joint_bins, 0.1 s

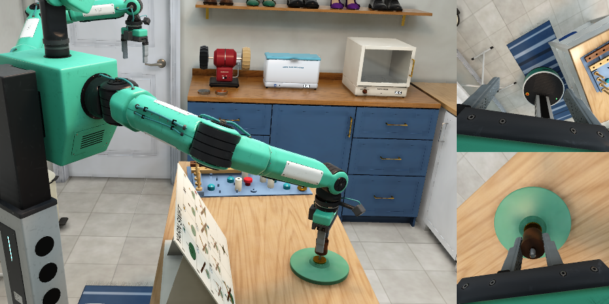R joints 94 102 -118 78 -85 68 -127, 299 -794 78, 0 0 -100, -98 -21 0, 33. L joints 121 43 -103 96 -68 97 -129, 569 251 431, 0 0 -100, 0 -100 0, 110. Torso joints 731. Base. Camera -814 -1265 818, 75 55 -37, 60 -80 4

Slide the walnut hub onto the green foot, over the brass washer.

122 125 127 126 132 121 127 115 128 128 128 128 128 128 128 255 128 128 128 128
